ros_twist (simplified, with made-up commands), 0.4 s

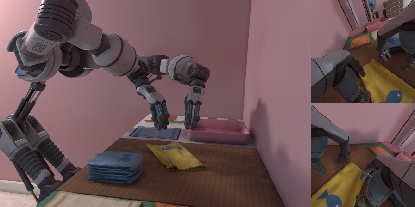R 699 -217 139, 16 7 -99, 61 -79 4, 44, tips 21 26 153, 30 90 154, 6 90 154. L 810 -160 137, -14 -9 -99, -31 95 -5, 43, tips 21 -26 153, 29 -90 155, 5 -90 155. Base. Camera 995 -1433 401, -25 96 -14, 97 26 3

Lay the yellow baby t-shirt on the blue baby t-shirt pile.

right_twist: {linear: {x: 0.007, y: 0.001, z: -0.042}, angular: {x: 0.00, y: 0.00, z: 0.00}}
right_gripper: {position: 0.044}
right_thumb: {thumb_x: 0.000, thumb_y: 0.000, thumb_z: 0.000}
right_index: {index_x: 0.000, index_y: 0.000, index_z: 0.000}
right_middle: {middle_x: 0.000, middle_y: 0.000, middle_z: 0.000}
left_twist: {linear: {x: -0.002, y: 0.002, z: -0.041}, angular: {x: 0.00, y: 0.00, z: 0.00}}
left_gripper: {position: 0.043}
left_thumb: {thumb_x: 0.000, thumb_y: 0.000, thumb_z: 0.000}
left_index: {index_x: 0.000, index_y: 0.000, index_z: 0.000}
left_middle: {middle_x: 0.000, middle_y: 0.000, middle_z: 0.000}
cmd_vel: {linear: {x: 0.000, y: 0.000}, angular: {z: 0.000}}
